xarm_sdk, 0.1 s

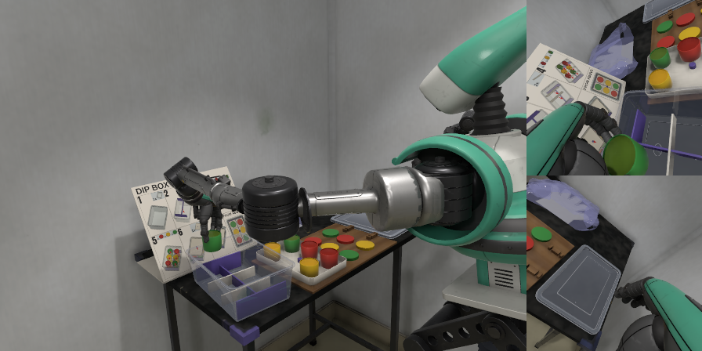R 354 -385 999, 1 0 -100, 100 1 1, 96, tips 15 -12 123, 21 106 124, 4 106 125, -13 107 122, -28 104 102. L 607 352 949, -1 0 -100, -57 82 0, 47, tips 15 -14 124, 24 -76 126, 6 -75 125, -10 -43 56, -22 -42 51. Base. Camera -221 845 1341, 74 -62 -24, -65 -76 -5
right.set_servo_cartesian([353.5, -385.5, 998.9, 179.5, 0.0, 90.5])
right.set_gripper_position(850)
right.move_thumb(15.0, -12.1, 123.0)
right.move_index(21.1, 105.7, 124.2)
right.move_middle(4.0, 106.4, 125.3)
right.move_ring(-12.5, 106.8, 121.6)
right.move_little(-28.2, 104.4, 102.2)
left.set_servo_cartesian([606.6, 352.3, 949.5, 179.7, -0.3, -145.3])
left.set_gripper_position(415)
left.move_thumb(14.7, -14.0, 124.4)
left.move_index(23.9, -76.4, 125.5)
left.move_middle(6.3, -75.4, 125.2)
left.move_ring(-10.1, -43.2, 55.7)
left.move_little(-22.1, -42.3, 50.8)
base.move(0.0, 0.0, 0.0)

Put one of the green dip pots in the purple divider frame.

right.set_servo_cartesian([353.6, -385.6, 998.8, 179.6, 0.0, 90.5])
right.move_thumb(14.9, -12.0, 123.1)
right.move_index(21.1, 105.6, 124.3)
right.move_middle(3.9, 106.3, 125.3)
right.move_ring(-12.6, 106.7, 121.6)
right.move_little(-28.2, 104.3, 102.2)
left.set_servo_cartesian([607.2, 352.4, 941.1, 179.7, -0.2, -145.2])
left.set_gripper_position(283)
left.move_thumb(16.0, -29.4, 122.6)
left.move_index(22.8, -67.9, 124.4)
left.move_middle(6.1, -67.6, 123.2)
left.move_ring(-10.4, -42.6, 56.0)
left.move_little(-21.5, -41.8, 51.1)
base.move(0.0, -0.2, 0.0)
